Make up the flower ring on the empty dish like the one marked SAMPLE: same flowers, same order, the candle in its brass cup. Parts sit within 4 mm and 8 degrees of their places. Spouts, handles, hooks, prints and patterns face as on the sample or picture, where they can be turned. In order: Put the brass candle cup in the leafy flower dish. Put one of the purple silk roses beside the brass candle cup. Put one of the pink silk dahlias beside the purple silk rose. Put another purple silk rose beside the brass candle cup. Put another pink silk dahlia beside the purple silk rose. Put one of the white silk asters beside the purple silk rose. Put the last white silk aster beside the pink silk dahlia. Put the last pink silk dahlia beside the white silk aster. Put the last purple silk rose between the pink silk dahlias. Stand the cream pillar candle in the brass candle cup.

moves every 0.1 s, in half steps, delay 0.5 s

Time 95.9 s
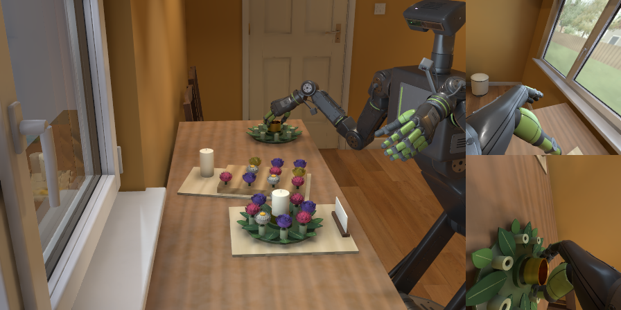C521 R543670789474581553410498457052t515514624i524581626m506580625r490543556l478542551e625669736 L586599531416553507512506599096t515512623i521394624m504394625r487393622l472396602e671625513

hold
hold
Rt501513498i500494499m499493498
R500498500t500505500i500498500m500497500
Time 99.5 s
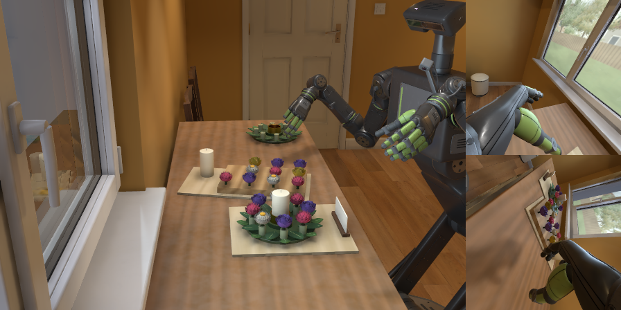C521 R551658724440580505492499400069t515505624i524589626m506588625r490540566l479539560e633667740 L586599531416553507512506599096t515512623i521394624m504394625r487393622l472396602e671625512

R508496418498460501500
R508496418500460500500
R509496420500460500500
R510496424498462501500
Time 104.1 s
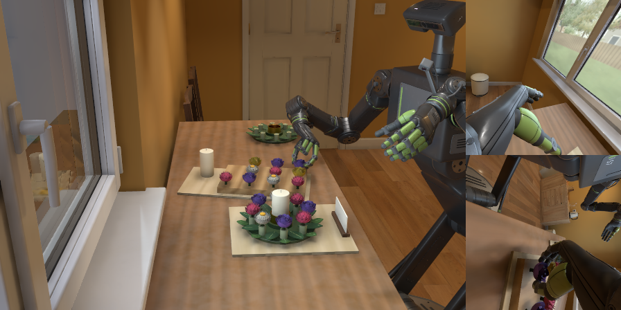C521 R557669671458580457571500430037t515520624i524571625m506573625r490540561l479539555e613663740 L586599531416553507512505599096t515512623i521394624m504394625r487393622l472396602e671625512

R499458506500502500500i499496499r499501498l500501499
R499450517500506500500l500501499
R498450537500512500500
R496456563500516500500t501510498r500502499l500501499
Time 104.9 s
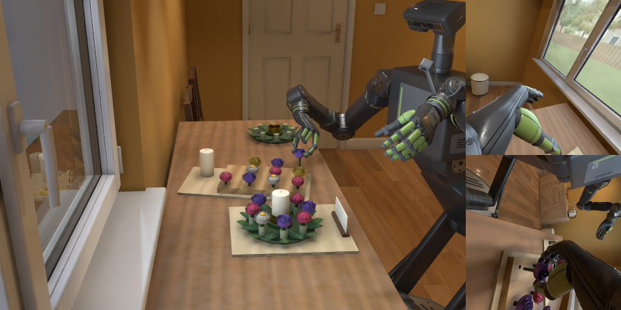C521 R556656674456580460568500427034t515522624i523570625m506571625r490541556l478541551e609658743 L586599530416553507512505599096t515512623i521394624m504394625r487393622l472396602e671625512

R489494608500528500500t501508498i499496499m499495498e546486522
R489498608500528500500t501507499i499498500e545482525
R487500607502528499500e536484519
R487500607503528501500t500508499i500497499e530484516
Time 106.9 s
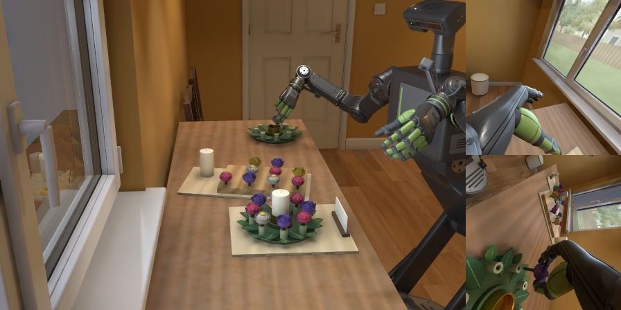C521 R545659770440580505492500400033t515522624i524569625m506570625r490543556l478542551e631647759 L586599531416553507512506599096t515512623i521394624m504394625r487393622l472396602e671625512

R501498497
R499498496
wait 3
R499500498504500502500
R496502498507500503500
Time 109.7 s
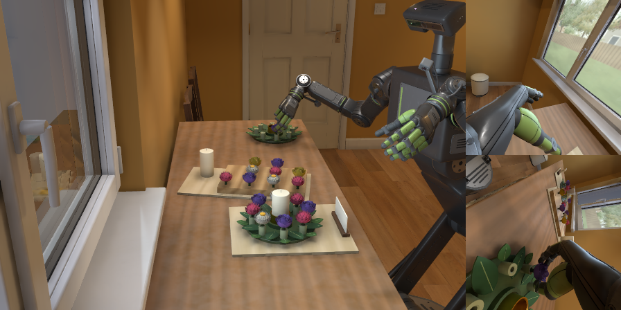C521 R544668770440579508491503400035t514521624i524571625m506572625r490543556l478542551e633651756 L586599531416553507512506599096t515512623i521394624m504394625r487393622l472396602e671625512

Rr500500504l500500503
Rr500500502l500500502
R500488500r500500502
R500478500r500500502
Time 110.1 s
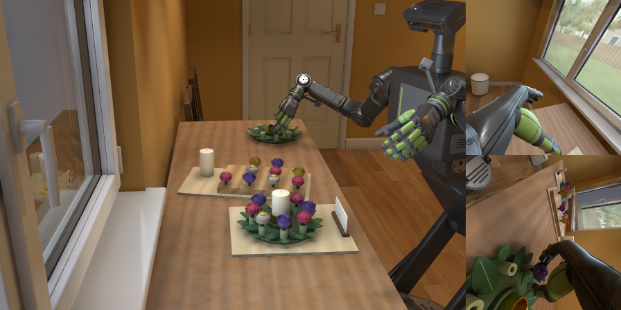C521 R544668770440579508491503400051t515513624i524580625m506580625r490541559l478541554e633651756 L586599531416553507512506599096t515512623i521394624m504394625r487393622l472396602e671625512

R501468497l501500501
R499462496r500499501
R498458479500496500500
R497460459500494500500e499490506
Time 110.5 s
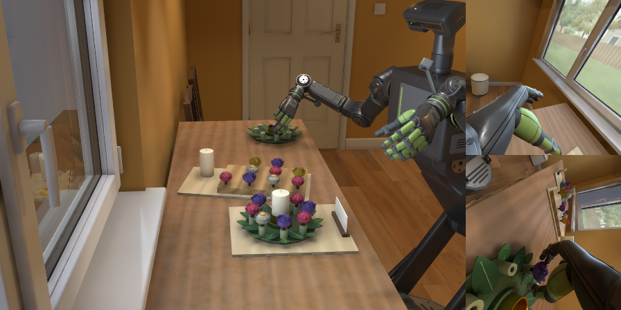C521 R544668770440579508491503400052t515513624i524580625m506580625r490541564l478540558e632650756 L586599531416553507512506599096t515512623i521394624m504394625r487393622l472396602e671625512

R494466437500492500500l500499501
R491476417500488500500
R491484403500486500500
R491488396499486498500
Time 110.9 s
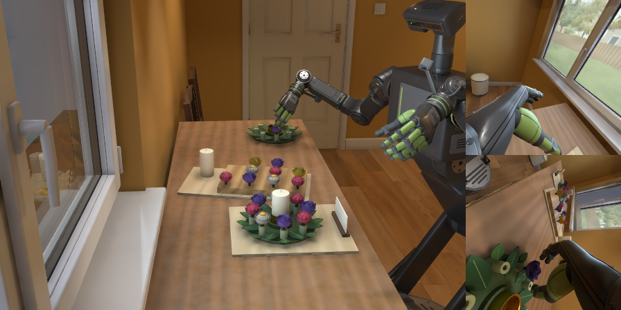C521 R544661769440579507491503400052t515513624i524580625m506580625r490540566l479540559e631648758 L586599531416553507512506599096t515512623i521394624m504394625r487393622l472396602e671625512

R490492394497486499500
R490496394497486499500
R490498394497486499500
R490498394500484500500e478494503
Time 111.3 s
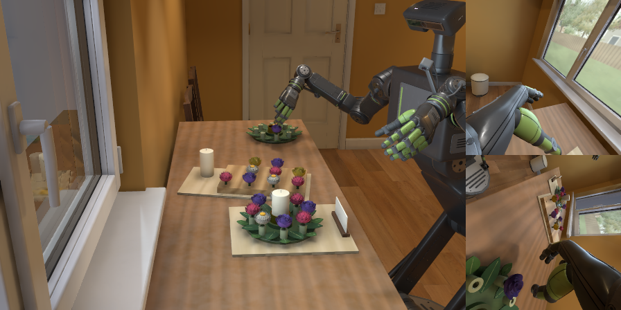C521 R543655755439579503499503400052t515513624i524580625m506580625r490540566l479539560e631649757 L586599531416553507512506599096t515512623i521394624m504394625r487393622l472396602e671625513

R490498394500484500500
R490498394497486499500
R490498394497486499500
R490498394497486499500
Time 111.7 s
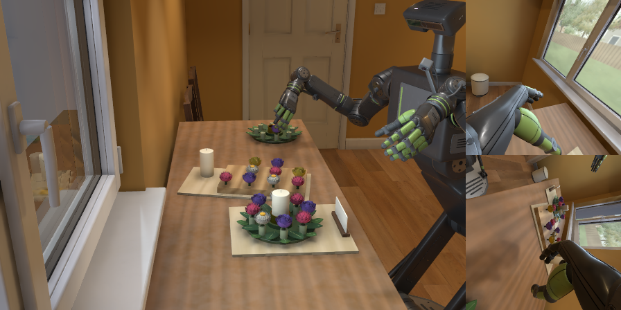C521 R541654732440580497509502400052t515513624i524580625m506580625r490540566l479539560e627650756 L586599531416553507512506599096t515512623i521394624m504394625r487393622l472396602e671625512

R488498395497486499500
R488500395498484501500
R488500395498484501500
R488500395497486499500
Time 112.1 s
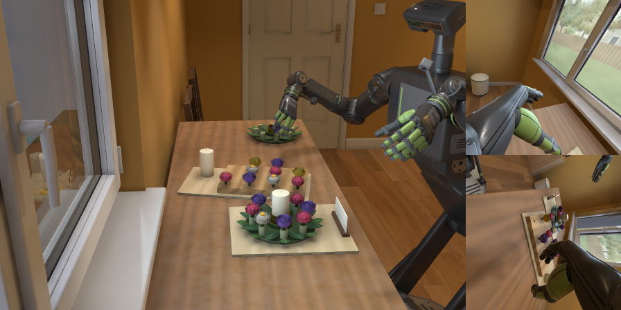C521 R539654709441580490519502402052t515513624i524580625m506580625r490540566l479539560e620647757 L586599531416553507512506599096t515512623i521394624m504394625r487393622l472396602e671625512

R488500402497486499500
R491500413498488501500
R492502426500490500500
R494504439500492500500
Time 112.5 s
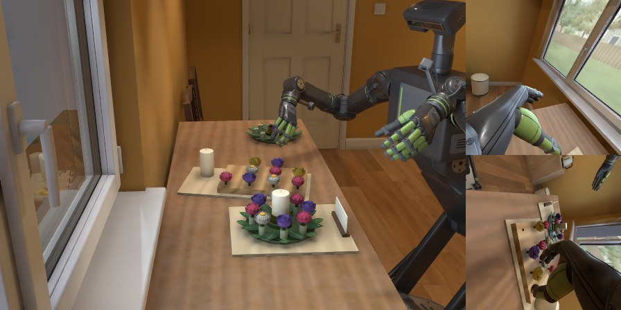C521 R537654686443581483530502405052t515513624i524580625m506580625r490540566l479539560e607643755 L586599531416553507512506599096t515512623i521394624m504394625r487393622l472396602e671625512

R496506454498494501500
R499508469498496501500
hold
R501500497
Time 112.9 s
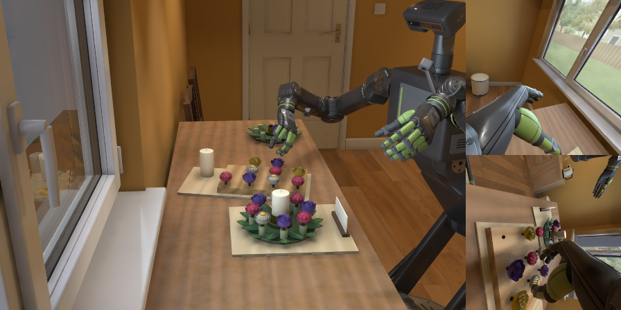C521 R534655665445581478538501408052t515513624i524580625m506580625r490540566l479539560e594646745 L586599531416553507512506599096t515512623i521394624m504394625r487393622l472396602e671625512

R501498502
hold
hold
hold
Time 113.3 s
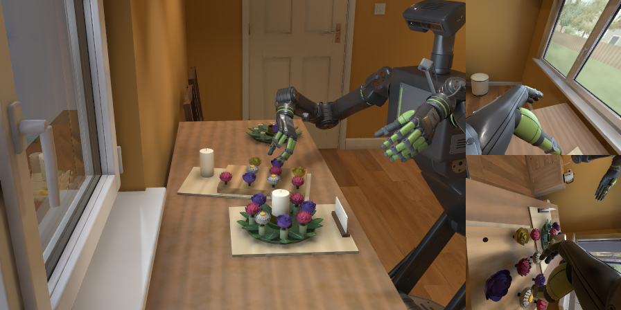C521 R534656656446581476542501409052t515513624i524580625m506580625r490540566l479539560e590648739 L586599530416553507512505599096t515512623i521394624m504394625r487393622l472396602e671625512

R502498503
R503500505
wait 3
R503514501499498498500
R504532499
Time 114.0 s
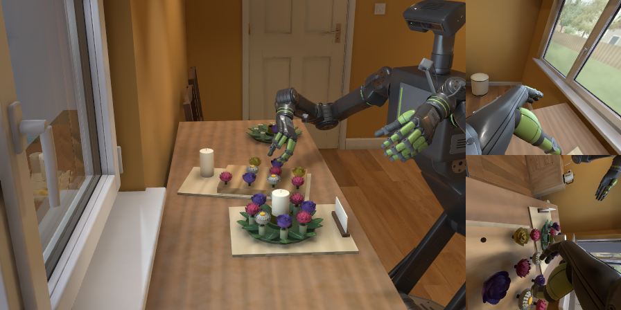C521 R534656656446581476542501409052t515513624i524580625m506580625r490540566l479539560e590648739 L586599530416553507512505599096t515512623i521394624m504394625r487393622l472396602e671625512

R506542498
R503542498
R503534501
R501522502e512514497
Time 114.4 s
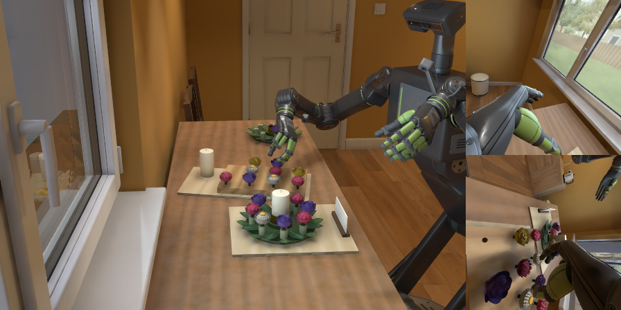C521 R534658656447581475543500410052t515513624i524580625m506580625r490540566l479539560e591649739 L586599530416553507512505599096t515512623i521394624m504394625r487393622l472396602e671625512

R501510502
hold
hold
Rt500506500i500494500m500494500
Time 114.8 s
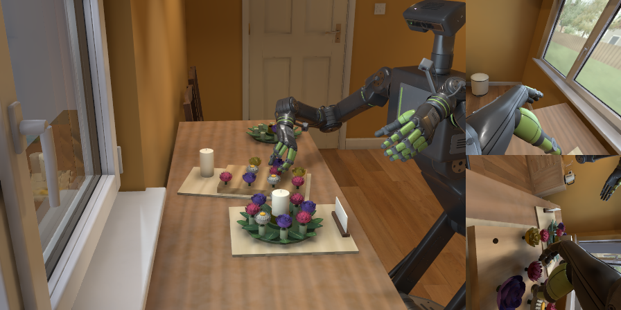C521 R534667656447581475543500410052t515513624i524580625m506580625r490540566l479539560e594652740 L586599531416553507512505599096t515512623i521394624m504394625r487393622l472396602e671625512

Rt500502500i500499500m500499500
Rt500507500i500497500m500497500r500500499l500501499
Rt500504500i500495500m500495500r500501500l500501500
Rt500504500i500495500m500495500r500500501
Rt500499500i500495500m500499500r500500501
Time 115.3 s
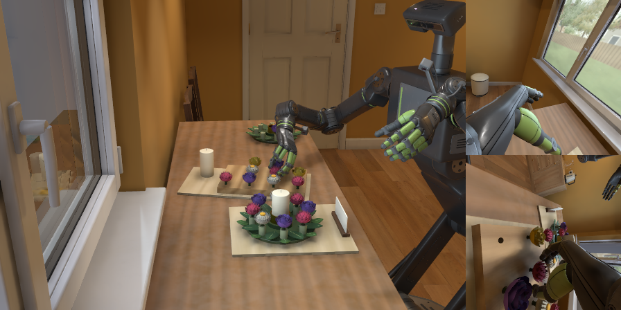C521 R534668656447581475543500410050t515514624i524579625m506579625r490540566l479539560e595653739 L586599531416553507512505599096t515512623i521394624m504394625r487393622l472396602e671625512

Rt500503500i499500500m500499500
Rt501508499i499499500m500497499r500500498l501500499
Rt501513498i499497499m500494498r500500497l501500497
Ri500495499
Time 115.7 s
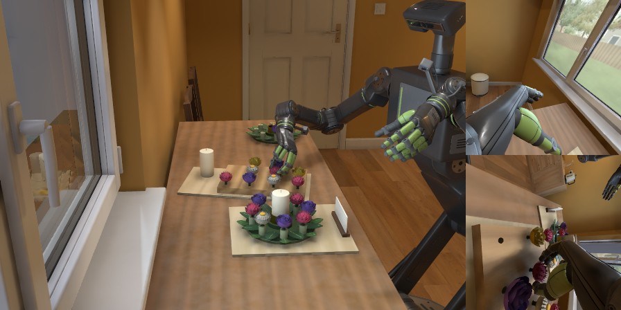C521 R534668656447581475543500410041t515518625i524574625m506575626r490540566l478539559e595653739 L586599531416553507512505599096t515512623i521394624m504394625r487393622l472396602e671625512

Rt500512498i500493499m500493498r500500497l501500497
Rt500511498r500500497
Rr500500497l500500498
Rr500500497l500500498
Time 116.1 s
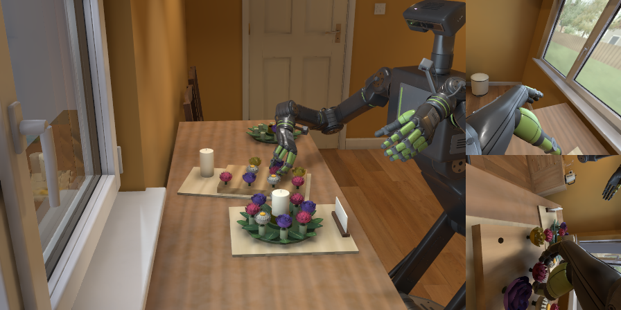C521 R534668656447581475543500410039t515520624i523574625m506574625r490540565l479540559e595653739 L586599531416553507512505599096t515512623i521394624m504394625r487393622l472396602e671625512

hold
Ri500496499m500495499r500501497l500501498
R503488501
R503478501
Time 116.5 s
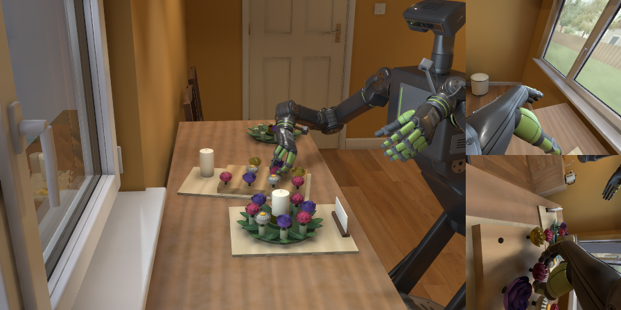C521 R534668656447581475543500410036t515521624i524572625m506573625r490540561l479540555e595653739 L586599531416553507512505599096t515512623i521394624m504394625r487393622l472396602e671625512

R501466502t500511498i499495499m500494499r499501498l500501498
R501458502
R502446506498502504500
R503438515497506507500r500502499
R508446541495510511500
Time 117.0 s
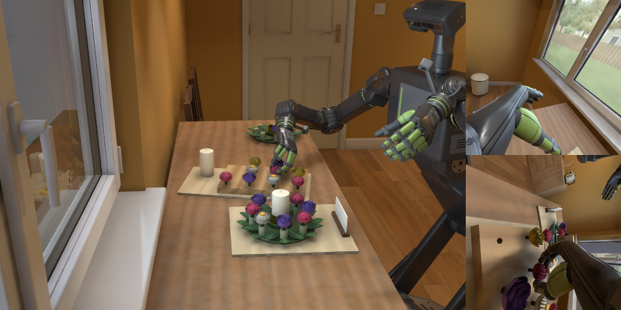C521 R534666656447581475543500410035t515522624i524571625m506572625r490541558l479541553e594652739 L586599531416553507512505599096t515512623i521394624m504394625r487393622l472396602e671625512

R513458571493516514500e556484556
R518478593492518517500e588512550
R518494603493520519500e608530537
R518502608494522520500e616534524
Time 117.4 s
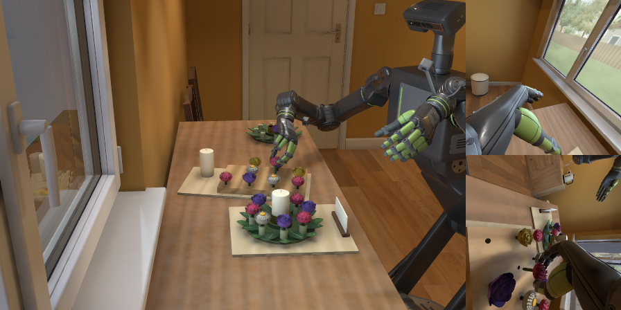C521 R534656657445579475541500409034t515522624i523571625m506572625r490542556l478542551e592649741 L586599530416553507512505599096t515512623i521394624m504394625r487393622l472396602e671625512

R518502610496524519500e615534508
R520502614498524516500e609536495
R520502614499524513500
R522502613501524509500
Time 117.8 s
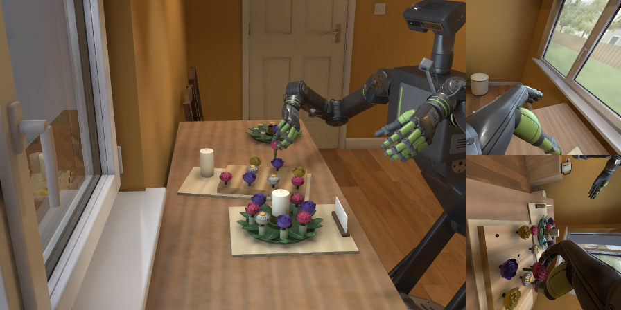C521 R537650675433571478530499404033t515523624i523571625m506572625r490543556l478542551e609650751 L586599531416553507512506599096t515512623i521394624m504394625r487393622l472396602e671625513

R520502611502524506500
R520502611501524502500
R522502613500524500500
R523500612499524496500
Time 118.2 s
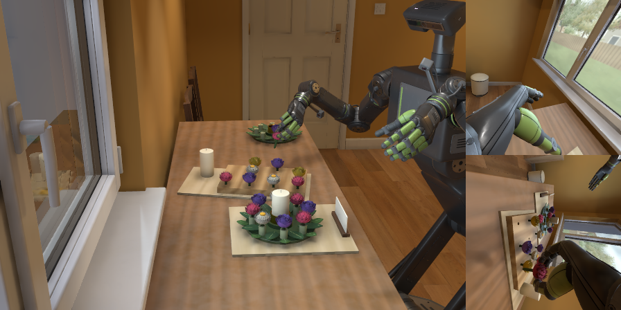C521 R541650700422561489513499401033t515523624i523571625m506571625r490543556l478542551e632657751 L586599531416553507512506599096t515512623i521394624m504394625r487393622l472396602e671625513

R524500609501524490500
R525500611500524486500
R525500611497524485500
R525498611495524482500
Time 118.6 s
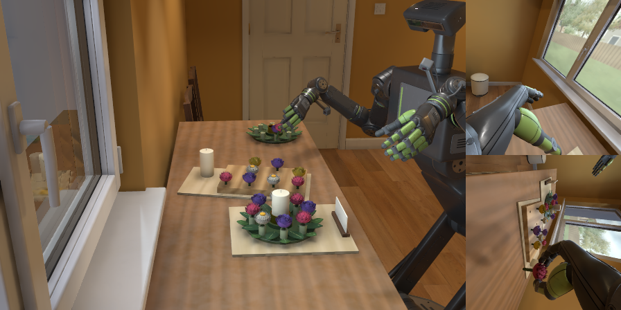C521 R545650724419559503496499400033t515523624i523571625m506571625r490543556l478542551e644659748 L586599531416553507512506599096t515512623i521394624m504394625r487393622l472396602e671625513

R525498608496524479500
R523500600496522479500
R521506589494520480500
R516520568495516484500
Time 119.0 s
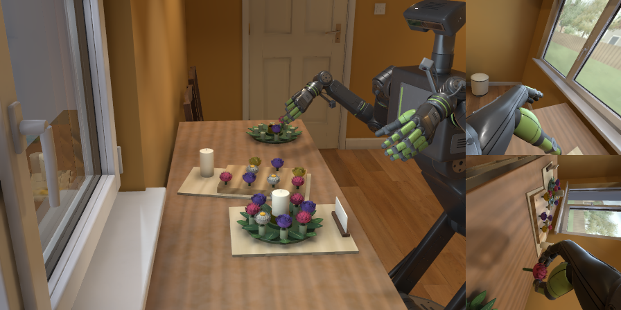C521 R551650748426566515479499402033t515523624i523571625m506571625r490543556l478542551e649656750 L586599531416553507512506599096t515512623i521394624m504394625r487393622l472396602e671625513

R512534544497512488500
R507538522497508492500
R503530508499504496500
R500516500
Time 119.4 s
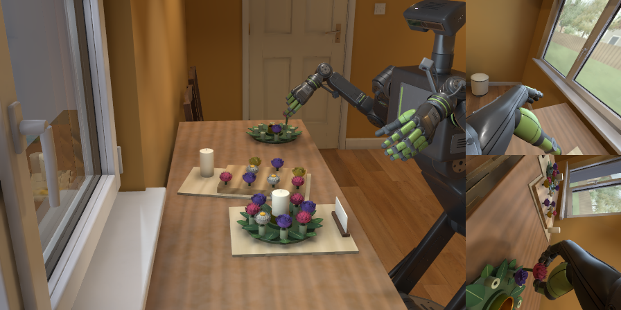C521 R557651770440577522464499407033t515523624i523571625m506571625r490543556l478542551e648649756 L586599531416553507512506599096t515512623i521394624m504394625r487393622l472396602e671625513

hold
R499500498
hold
hold
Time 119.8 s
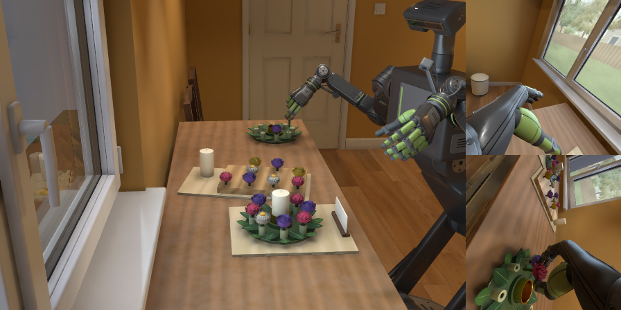C521 R559658777446581524458499409033t515523624i523571625m506571625r490543556l478542551e649649756 L586599531416553507512506599096t515512623i521394624m504394625r487393622l472396602e671625513

hold
R498498497
hold
R498498497
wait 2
R501498497499502498500
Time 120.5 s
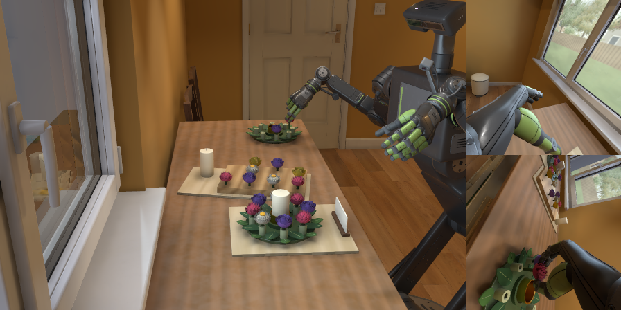C521 R559659777446581524458500409033t515523624i523571625m506571625r490543556l478542551e649650755 L586599531416553507512506599096t515512623i521394624m504394625r487393622l472396602e671625513

R501502497
R501510497501500497500
R499516498
R499518498t501510498i501497500m499495499
R499520498
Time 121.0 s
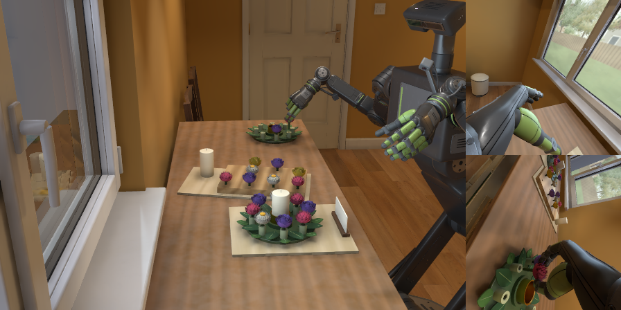C521 R558659776447581524458499409033t515523624i523571625m506571625r490543556l478542551e649650755 L586599531416553507512506599096t515512623i521394624m504394625r487393622l472396602e671625513

R500520500
R502518499t500510498i499495499m500493498
R501514497
R499510498
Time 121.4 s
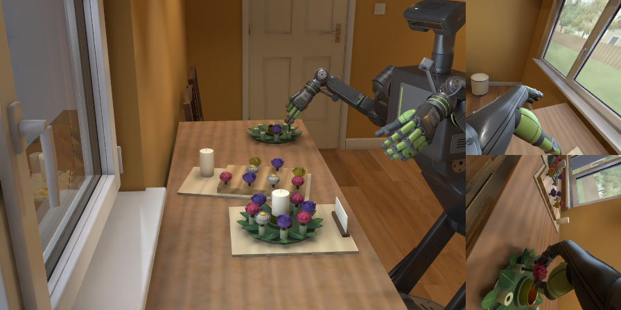C521 R558662776448582524458500409033t515523624i524571625m506571625r490543556l478542551e650650755 L586599531416553507512506599096t515512623i521394624m504394625r487393622l472396602e671625513

hold
R500500500
hold
hold
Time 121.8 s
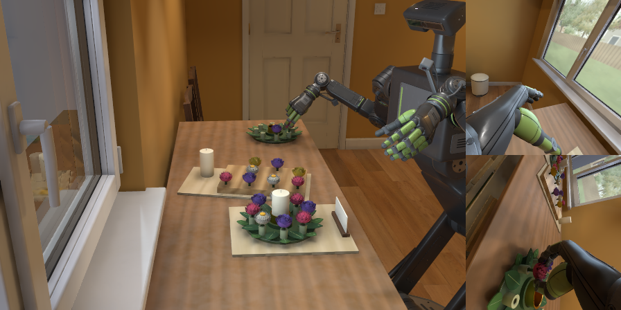C521 R558667776448582524458500409032t515523624i524570625m506571625r490543556l478542551e650652753 L586599531416553507512506599096t515512623i521394624m504394625r487393622l472396602e671625513

Rt500505499i500498499m500497499
Rt500499500i500501500m500500501
Rt500498500i500502500m500502500
Rt500496500i500504500m500504500
Rt500492500i500509500m500509499r500499502l500499501
Rt500492500r500497503l501497503
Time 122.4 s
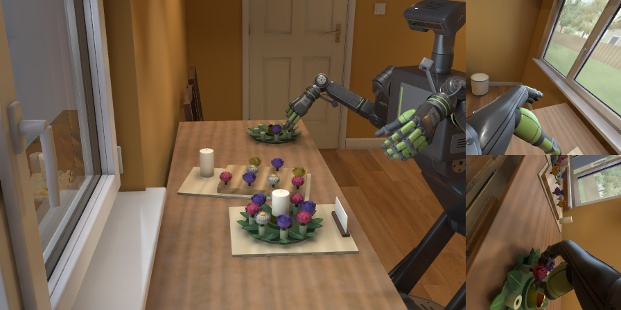C521 R558667776448582524458500409033t515523624i524571625m506571625r490543556l478542551e650652753 L586599531416553507512506599096t515512623i521394624m504394625r487393622l472396602e671625513

Rt500495500m500505500r500498506l501498505
Rr500499504l500499503
Rl500500502
Rr500500502l500500502
R499494498
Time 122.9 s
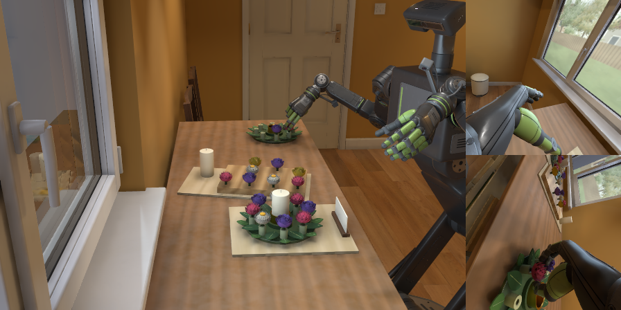C521 R558667776448582524458500409049t515515624i524579625m506579625r490542557l478540552e650652753 L586599531416553507512506599096t515512623i521394624m504394625r487393622l472396602e671625513

R499484498r500500502
R499474498r500500502l501500502
R501466497r500500502
R497460488501498502500r500500502
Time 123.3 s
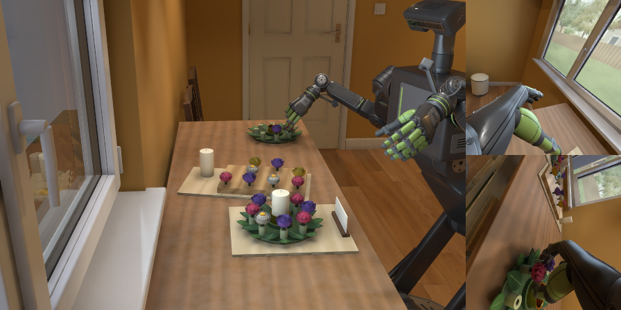C521 R558667776448582524458500409052t515514624i524580625m506581625r490541562l478539556e650652753 L586599531416553507512506599096t515512623i521394624m504394625r487393622l472396602e671625513

R491458472502494506500r500500502l500500501
R483464449503490508500
R476472427504488509500
R469482410503486512500
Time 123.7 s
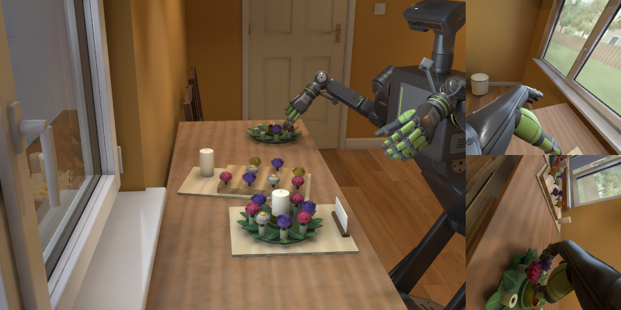C521 R558663776448582524458500409052t515514624i524580625m506581625r490541564l479539558e650651755 L586599531416553507512506599096t515512623i521394624m504394625r487393622l472396602e671625513

R466488401503484515500e497518488
R465494396503482515500
R465496396503482515500
R465498396502482513500
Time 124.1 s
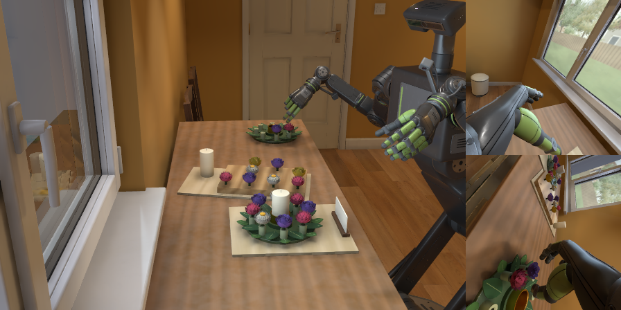C521 R555655766442578523464500407052t515514624i524580625m506581625r490540566l479539559e648651755 L586599531416553507512506599096t515512623i521394624m504394625r487393622l472396602e671625513

R465500396500482512500
R463500397501482509500
R463500397501482509500
R464500394500482507500
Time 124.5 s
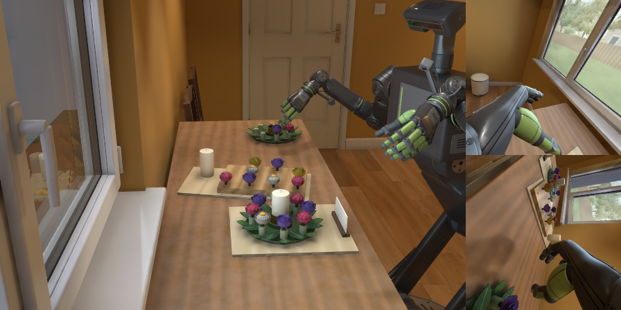C521 R547653744432571517475499403052t515514624i524580625m506581625r490541566l479539559e646655752 L586599531416553507512506599096t515512623i521394624m504394625r487393622l472396602e671625512

R465498396499480506500
R463498397498480501500
R463500397498482501500
R462500398499482498500
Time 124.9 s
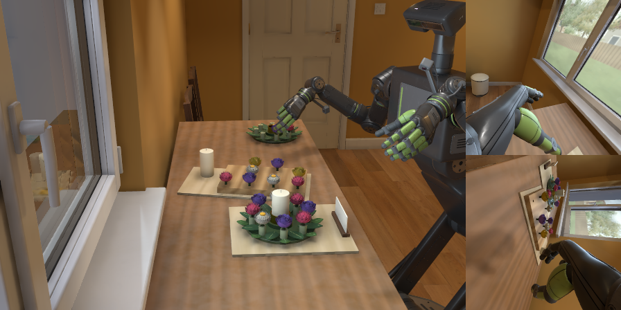C521 R539653722425566509488500401052t515514624i524580625m506581625r490541566l479539559e639656751 L586599531416553507512506599096t515512623i521394624m504394625r487393622l472396602e671625512

R462498398499482496500
R462498398499482496500e404488474
R462498398501482494500e404500456
R462498395500482493500e403504440
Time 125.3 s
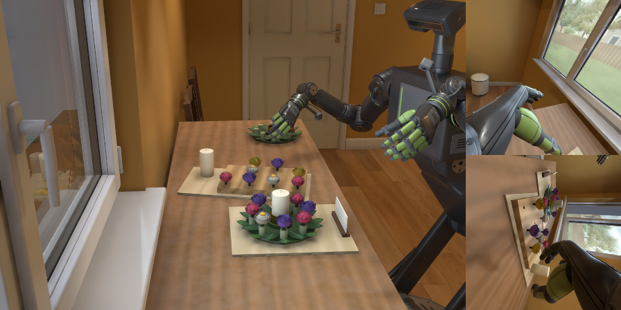C521 R532653699423564498502499400052t515514624i524580625m506581625r490541566l479539559e625654753 L586599531416553507512506599096t515512623i521394624m504394625r487393622l472396602e671625512

R461498397501482490500e407506427
R464500402501482490500e416506419
R467502409502484492500
R473504422502486492500
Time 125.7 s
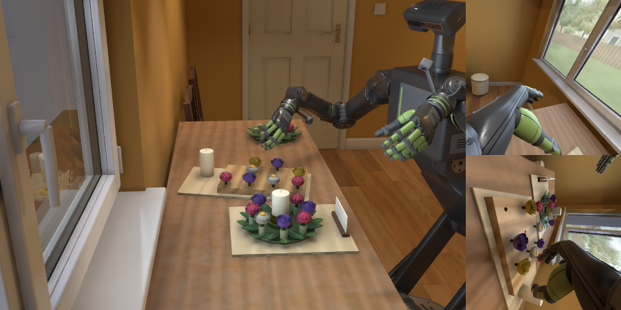C521 R523653676426567489515500401052t515514624i524580625m506581625r490541566l479539559e605651748 L586599531416553507512506599096t515512623i521394624m504394625r487393622l472396602e671625512

R477502436503488493500
R483504449501490494500
R489510464501494497500
R494508480501496497500
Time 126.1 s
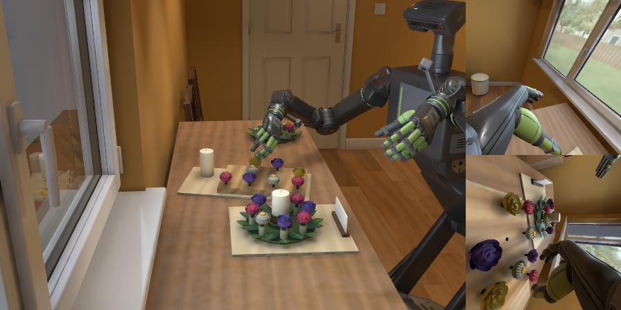C521 R516654655433572481527500404052t515514624i524580625m506581625r490541566l479539559e587652731 L586599530416553507512505599096t515512623i521394624m504394625r487393622l472396602e671625512

R498502494
hold
hold
hold
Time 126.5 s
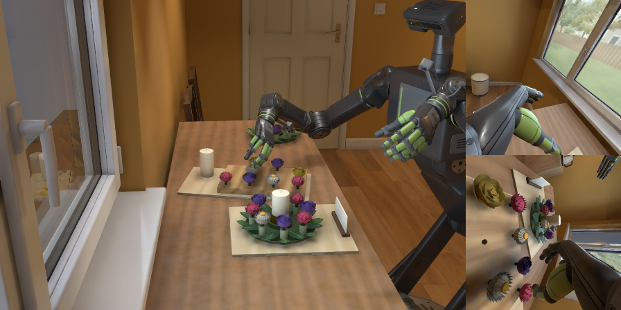C521 R512656643438575478534500406052t515514624i524580625m506581625r490541566l479539559e579651721 L586599530416553507512505599096t515512623i521394624m504394625r487393622l472396602e671625512

hold
R503498505
hold
hold
hold
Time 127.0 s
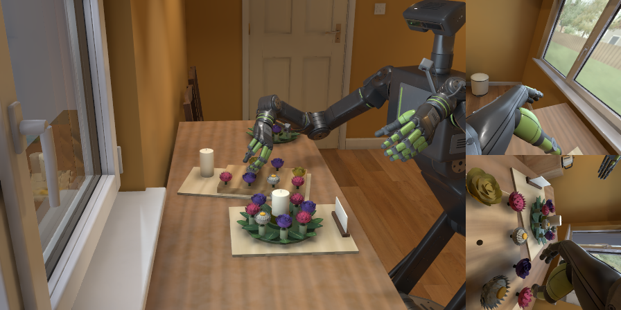C521 R511657642439576477534500406052t515514624i524580625m506581625r490541566l479539559e579651720 L586599530416553507512505599096t515512623i521394624m504394625r487393622l472396602e671625512

R500516500
R500534500
R502544499
R503542501
R501534502
